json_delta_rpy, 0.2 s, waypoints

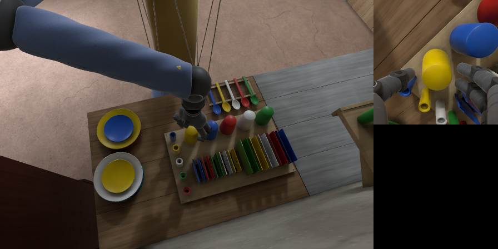R 682 -179 104, 1 0 -100, 77 64 1, 72, tips 0 -48 176, 15 46 178, -15 46 178. Base. Camera 983 -315 927, -37 14 -92, 33 94 1

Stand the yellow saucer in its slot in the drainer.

{"arm": {"position": {"x": 3.9, "y": -20.9, "z": 38.3}, "rotation": {"roll": -0.5, "pitch": 0.2, "yaw": 1.5}, "grip": 0.48, "thumb": {"thumb_x": 0.0, "thumb_y": -0.5, "thumb_z": 0.0}, "index": {"index_x": 0.0, "index_y": 0.4, "index_z": 0.0}, "middle": {"middle_x": 0.0, "middle_y": 0.9, "middle_z": 0.0}}}
